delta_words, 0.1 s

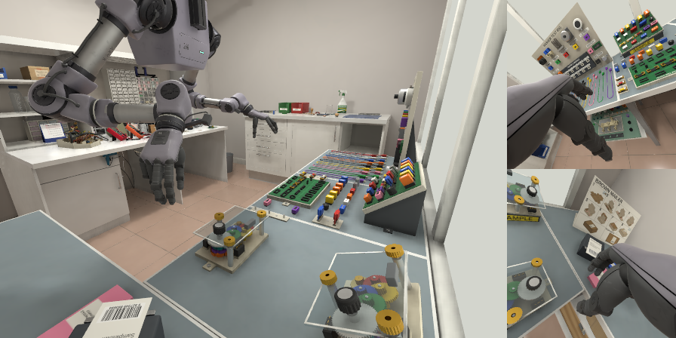R -181 206 473, 1 100 0, -5 0 -100, 60, tips 15 9 125, 24 84 125, 5 84 125, -11 40 66, -27 38 60. L 57 201 1205, 23 97 -5, -95 24 22, 96, tips 15 12 123, 26 -105 124, 5 -106 125, -16 -106 122, -40 -102 103. Base. Camera 391, 0 31 95, 100 1 0

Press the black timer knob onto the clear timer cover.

R left 22 up 18 near 2 tipaway 0 close 1t500500500i500499500m500500500r500500500l500500500 L right 0 tipaway 0 B500500500
